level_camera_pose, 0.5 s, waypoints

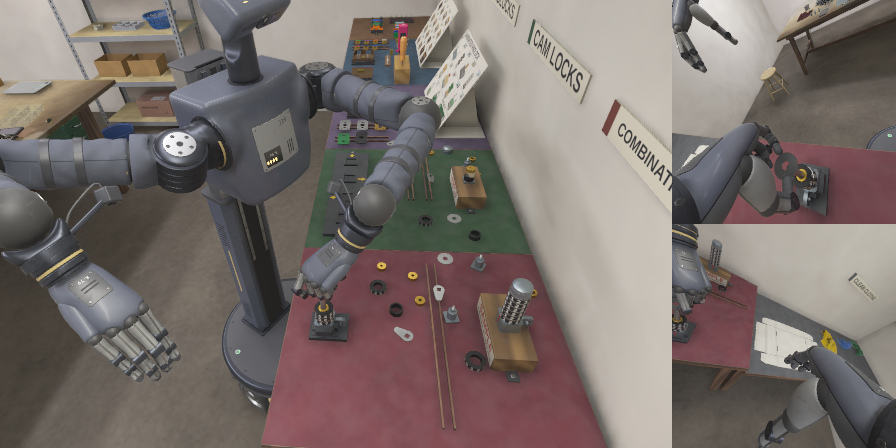R -300 481 314, 0 100 0, 85 0 -53, 96, tips 15 -12 123, 21 106 124, 4 106 125, -13 107 122, -28 104 102. L -61 620 505, -5 100 8, 85 0 53, 21, tips 17 -21 107, 17 -70 108, 7 -45 63, -10 -42 56, -22 -42 51. Camera 753, -3 66 75, 100 5 0
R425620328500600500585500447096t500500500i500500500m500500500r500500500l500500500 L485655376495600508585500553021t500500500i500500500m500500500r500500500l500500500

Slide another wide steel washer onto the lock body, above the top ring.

R425620329 L485659376495600508584500554006t500492497i501509497r500500501
